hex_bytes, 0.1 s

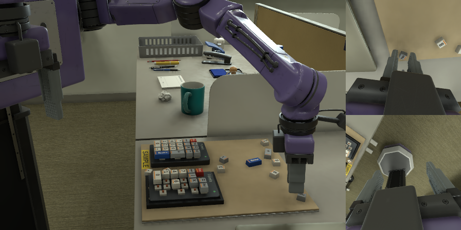R -205 196 421, 0 100 0, -57 0 -82, 94. L 251 418 597, 10 100 -1, 21 -1 98, 24. Base. Camera 466, 0 40 91, 100 1 0

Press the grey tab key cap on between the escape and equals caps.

8008008008008008000007CB81180D80780687BBDA800800800
